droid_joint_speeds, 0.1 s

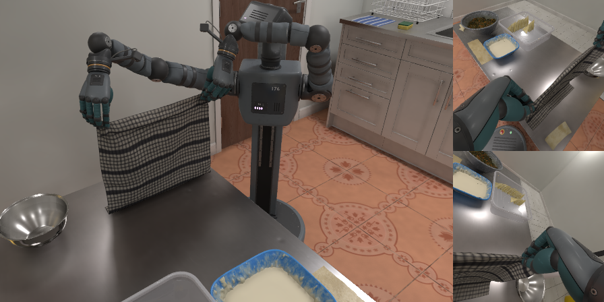R joints 123 51 -83 36 93 -87 -29, 531 -439 350, 11 -5 -99, 96 26 9, 0, tips 14 39 125, 19 51 126, 4 50 126, -12 47 122, -28 50 109. L joints 146 -6 -87 87 112 -77 134, 301 -207 346, -3 -58 -82, -90 -35 27, 0, tips 14 -43 124, 17 -55 127, 4 -52 126, -13 -47 122, -28 -49 109. Torso joints 559. Camera 1356 23 832, -83 -12 -55, -14 99 -1

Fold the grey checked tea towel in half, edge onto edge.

[0.00, -0.03, 0.01, -0.09, 0.02, -0.03, -0.02, 1.00, 0.000, 0.000, 0.000, 0.000, 0.000, 0.000, 0.000, 0.000, 0.000, 0.000, 0.000, 0.000, 0.000, 0.000, 0.000, 0.00, 0.00, 0.00, 0.00, 0.00, 0.00, 0.00, 1.00, 0.000, 0.000, 0.000, 0.000, 0.000, 0.000, 0.000, 0.000, 0.000, 0.000, 0.000, 0.000, 0.000, 0.000, 0.000, 0.000]
